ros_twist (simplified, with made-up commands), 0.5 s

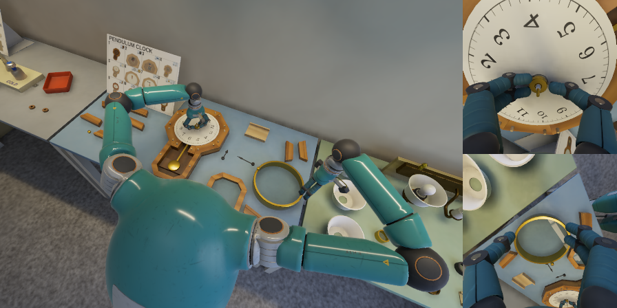R 351 -348 198, 0 1 -100, -85 53 0, 80, tips 0 -49 145, 12 48 146, -12 48 146. L 543 242 47, 1 1 -100, -79 61 0, 24, tips 0 21 129, 12 -19 131, -12 -20 132. Base. Camera -109 -154 907, 55 16 -82, 38 -92 7

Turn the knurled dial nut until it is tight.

right_twist: {linear: {x: 0.000, y: 0.000, z: 0.000}, angular: {x: 0.00, y: 0.00, z: 0.00}}
right_gripper: {position: 0.080}
right_thumb: {thumb_x: 0.000, thumb_y: 0.000, thumb_z: 0.000}
right_index: {index_x: 0.000, index_y: 0.000, index_z: 0.000}
right_middle: {middle_x: 0.000, middle_y: 0.000, middle_z: 0.000}
left_twist: {linear: {x: 0.000, y: -0.001, z: -0.001}, angular: {x: -0.02, y: -0.01, z: 1.05}}
left_gripper: {position: 0.035}
left_thumb: {thumb_x: 0.000, thumb_y: 0.005, thumb_z: 0.002}
left_index: {index_x: 0.000, index_y: -0.008, index_z: -0.002}
left_middle: {middle_x: 0.000, middle_y: -0.005, middle_z: -0.001}
cmd_vel: {linear: {x: 0.000, y: 0.000}, angular: {z: 0.000}}
